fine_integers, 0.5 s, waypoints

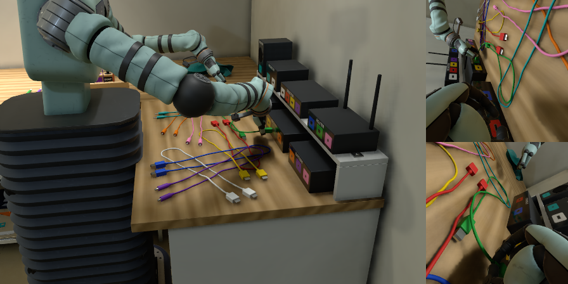R 548 -37 25, 27 4 -96, 13 99 8, 0, tips 15 31 90, 16 44 92, 5 37 53. L 486 330 72, 52 8 -85, -17 99 0, 7, tips 14 -25 90, 15 -54 91, 5 -36 63. Base. Camera 233 -1137 531, 13 90 -43, 99 -15 -2
54808,-3681,2467,2091,28649,869,0,1505,3086,9005,1637,4367,9166,517,3742,5253,48639,33020,7193,-2190,25765,563,730,1442,-2529,9029,1500,-5404,9145,485,-3635,6270,0,0,0

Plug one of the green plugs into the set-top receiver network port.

55568,-4000,2267,2141,28642,844,0,1695,4419,8264,1903,3121,8318,516,3748,5250,48637,32981,7208,-2269,25734,607,745,1448,-2529,9029,1429,-5420,9181,475,-3650,6212,65,31,3
